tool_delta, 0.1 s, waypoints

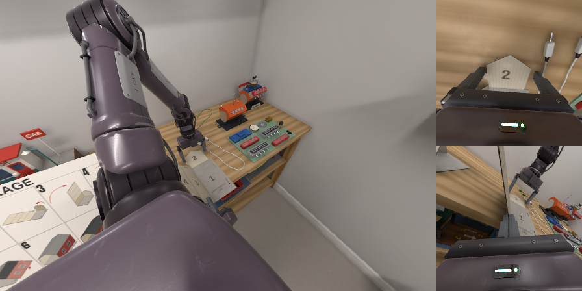R -37 555 227, -47 16 87, 64 -62 46, 1. L -122 574 478, 11 98 -16, 81 0 59, 110. Base. Head 53 47. Camera 590, 0 73 69, 100 0 0

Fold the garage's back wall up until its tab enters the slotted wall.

R500501499500500500501 L500500503500500500500 B500500500 E495500
